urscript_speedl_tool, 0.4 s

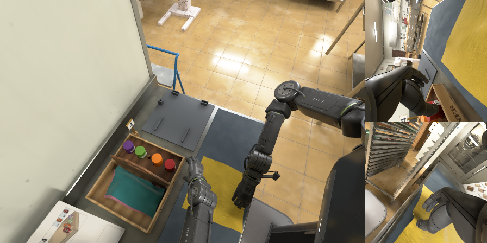R 217 826 133, -2 100 -2, -43 -2 -90, 26, tips 12 20 104, 18 59 106, 3 59 105, -11 59 102, -23 59 92. L -2 755 231, -51 82 26, -42 3 -91, 50, tips 12 -8 104, 18 -70 106, 3 -71 105, -11 -71 102, -23 -73 92. Base. Camera 857, -3 85 52, 100 3 0

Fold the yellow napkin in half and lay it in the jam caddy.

speedl(in_tool([0.005, 0.004, 0.009, 0.00, 0.00, 0.00]), a=5) # right
rq_move(169) # right
set_thumb([0.000, 0.000, 0.000]) # right
set_index([0.000, 0.000, 0.000]) # right
set_middle([0.000, 0.000, 0.000]) # right
set_ring([0.000, 0.000, 0.000]) # right
set_little([0.000, 0.000, 0.000]) # right
speedl(in_tool([0.000, 0.000, 0.000, 0.00, 0.00, 0.00]), a=5) # left
rq_move(98) # left
set_thumb([0.000, 0.000, 0.000]) # left
set_index([0.000, 0.000, 0.000]) # left
set_middle([0.000, 0.000, 0.000]) # left
set_ring([0.000, 0.000, 0.000]) # left
set_little([0.000, 0.000, 0.000]) # left
set_base([0.000, 0.000, 0.000])
